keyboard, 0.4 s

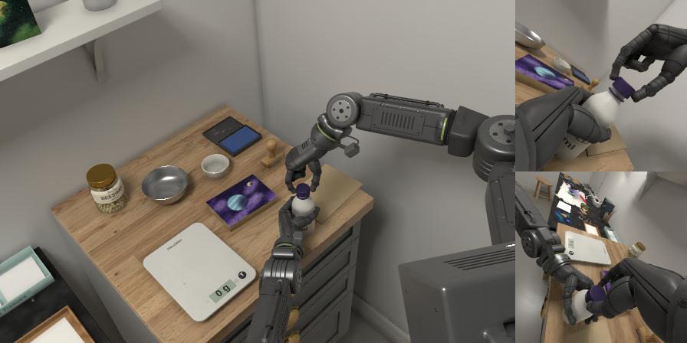R 39 780 735, 1 99 -13, -100 0 -9, 17, tips 15 18 105, 13 59 105, 6 38 53, -8 36 47, -18 35 43. L 58 851 745, 76 9 64, 64 1 -77, 24, tips 10 -25 104, 21 -65 107, 2 -58 108, -11 -63 102, -24 -75 92. Camera 923, -5 70 71, 100 8 0

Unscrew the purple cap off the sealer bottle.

R> f1 i5 e27 l2 z12 thumb -1 -8 0 index 0 8 0 middle 0 -2 6 ring 0 -1 5 little 1 -1 4 L> x15
